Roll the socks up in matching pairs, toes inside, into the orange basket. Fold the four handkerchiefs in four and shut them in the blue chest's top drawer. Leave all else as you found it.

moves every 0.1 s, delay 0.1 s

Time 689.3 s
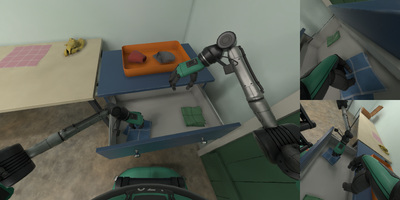C554 R540593336500600500400500498045t515517625i521577626m504577625r487578622l472579609e595579271 L486656315493600500401493489006t515469624i515438625m506457575r490460566l479461560e409584257 E500545

L500487500
hold
hold
hold
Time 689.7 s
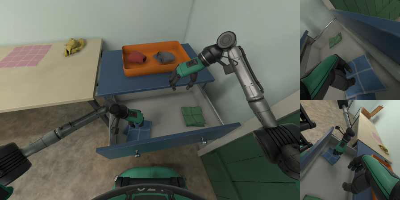C554 R540593336500600500400500499045t515517625i521577626m504577625r487578622l472579609e595579271 L486650315493600500401493489006t515469624i515438625m506457575r490460566l479461560e408583257 E500545

L496497498499507498500t501504500i500496500
L491494496499514498500t501510500i500490500
L489493496500517498500t500514500i500486500
L489493496500517498500
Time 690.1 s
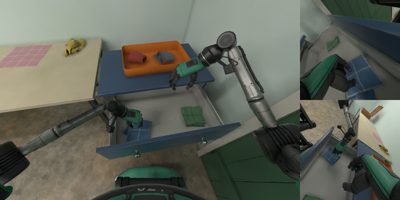C554 R540593336500600500400500499045t515517625i521577626m504577625r487578622l472579609e595579271 L484649314495600500400495502016t515475624i515431625m506457575r490460566l479461560e407582258 E500545

L489493495499516498500
L489494495499516498500
L489494496499517498500
L489494496499517498500
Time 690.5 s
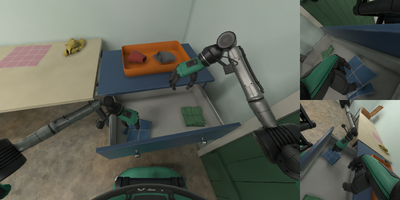C554 R540593336500600500400500499045t515517625i521577626m504577625r487578622l472579609e595579271 L479646312498600501404498526028t515483624i515423625m506457575r490460566l479461560e405580259 E500545

L489493496499516498500
L490494496499516499500
L492499495499517499500
L493505494499517500500
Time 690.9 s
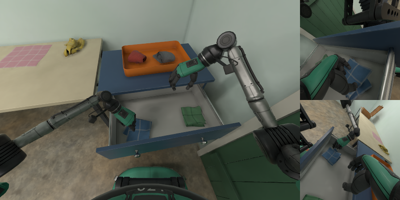C554 R540593336500600500400500499045t515517625i521577626m504577625r487578622l472579609e595579271 L475644310501600500413500549028t515483624i515423625m506457575r490460566l479461560e405578262 E500545

L494508494500516500500
L495509493500516500500
L494508493500517500500
L494508494500517500500
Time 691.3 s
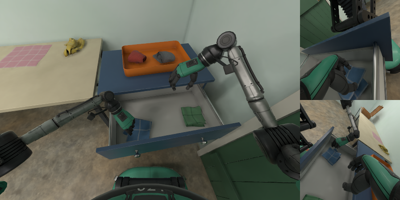C554 R540593336500600500400500499045t515517625i521577626m504577625r487578622l472579609e595579271 L472647307501600500427501569028t515483624i515423625m506457575r490460566l479461560e407578264 E500545

L495507494500516500500
L494508493500516500500
L494508493500517500500
L495507494500516501500
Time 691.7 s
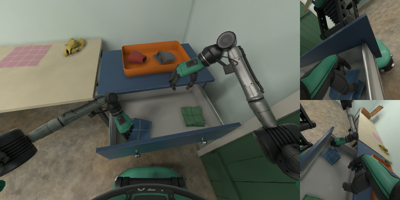C554 R540593336500600500400500499045t515517625i521577626m504577625r487578622l472579609e595579271 L470651304501600500446501584028t515483624i515423625m506457575r490460566l479461560e410579266 E500545

L497504497500510501500
hold
L499500499
hold
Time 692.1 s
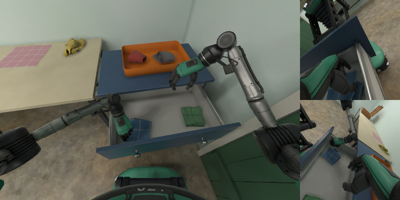C554 R540593336500600500400500499045t515517625i521577626m504577625r487578622l472579609e595579271 L469652303500600500457500590028t515483624i515423625m506457575r490460566l479461560e411579267 E500545

L500501500500500500500t500499500
L500504500500504500500t500494500i500505500m500500499r500500499
L500506501500508500500t500498500i499501500r500499500
L501508501501510500500
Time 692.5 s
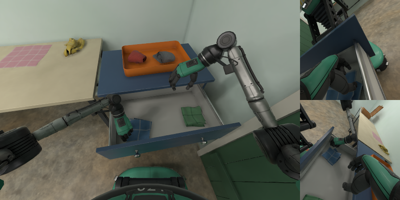C554 R540593336500600500400500499045t515517625i521577626m504577625r487578622l472579609e595579271 L469654303500600499460501592024t515480624i515426625m506457574r490460566l479461560e412579268 E500545

L501508502501509500500i500499500
L500508501501506500500t500501500
L500508500
L500509499
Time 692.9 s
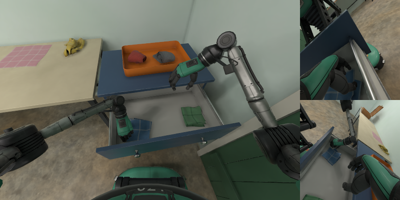C554 R540593336500600500400500499045t515517625i521577626m504577625r487578622l472579609e595579271 L469657304500600501470499596025t515481624i515425626m506457574r490459566l479461560e415580270 E500545

L500508500
L500508500
L500508500
hold
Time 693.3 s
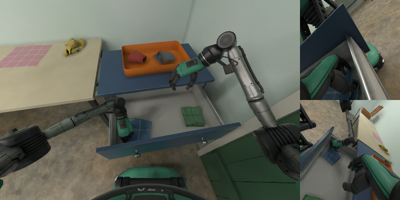C554 R540593336500600500400500499045t515517625i521577626m504577625r487578622l472579609e595579271 L469661304500600501470499595025t515481624i515425626m506457574r490459566l479461560e417581270 E500545

L500501500
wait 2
L500500500
L500502500
L500503500
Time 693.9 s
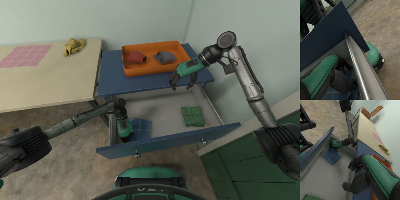C554 R540593336500600500400500499045t515517625i521577626m504577625r487578622l472579609e595579271 L469662304500600501470499595025t515481624i515425626m506457574r490459566l479461560e417582270 E500545

L500503499
L500504500
hold
L499503500500500501500
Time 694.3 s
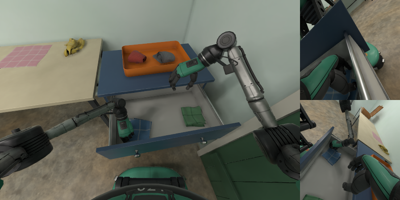C554 R540593337500600500400500499045t515517625i521577626m504577625r487578622l472579609e595579272 L469663304500600500470500596025t515482624i515425625m506457574r490459566l479461560e418582270 E500545

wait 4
Lt501501500
Li499499500
hold
hold
Lt500499500i500501500
Lt501488498i502512498m500500499r500500498l500500499
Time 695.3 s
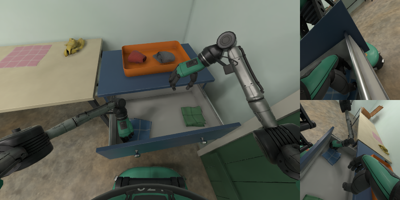C554 R540593336500600500400500499045t515517625i521577626m504577625r487578622l472579609e595579272 L469663304500600500470500596026t515482624i515425625m506457574r490459566l479461560e418582270 E500545

Lt502476494i503523494m500500497r500500497l500500497
Lt503470491i504530491m500500497r500500497l501500497
Lt503473490i504525490m500500497r500500497l501499497
L501500500t498516506i497483506m500500502r500500502l500500502
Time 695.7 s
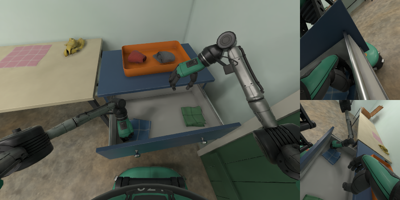C554 R540593336500600500400500499045t515517625i521577626m504577625r487578622l472579609e595579271 L469663304500600500470500596000t516460619i518447620m506457571r490459563l479461557e418582270 E500545

L501501500t499513505i498487505m500500504
L500502500t499506503i499495503m500500502r500500501l500500502
Lt500500501i500501501m500500497r500500497l501499498
Lt500501501i500500501
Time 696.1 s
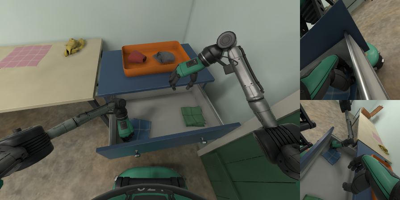C554 R540592337500600500400500499045t515517625i521577626m504577625r487578622l472579609e595579272 L469663304500600501470499595001t516465622i516440623m506457574r490459565l479461559e418582270 E500545

Lt500499500i500502500m500500497r500500497l500500498
L499504500t500500501i500501500m500500497r500499498l500500498
Lt500496499i500505499m500499498
L499503500t501489497i502511497m500499498r500499498l500499498
